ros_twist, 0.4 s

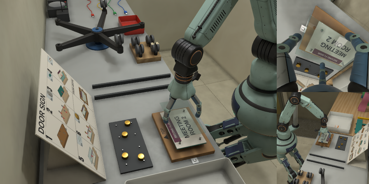R 302 269 75, -1 -1 -100, -43 90 -1, 122, tips 0 -68 148, 62 34 147, -60 33 147. Base. Camera 330 965 724, 14 -76 -64, -98 -18 1

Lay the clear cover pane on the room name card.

twist: {linear: {x: -0.011, y: 0.031, z: 0.001}, angular: {x: 0.00, y: 0.00, z: 0.00}}
gripper: {position: 0.107}
thumb: {thumb_x: 0.000, thumb_y: 0.000, thumb_z: 0.000}
index: {index_x: 0.000, index_y: 0.000, index_z: 0.000}
middle: {middle_x: 0.000, middle_y: 0.000, middle_z: 0.000}
cmd_vel: {linear: {x: 0.000, y: 0.000}, angular: {z: 0.000}}
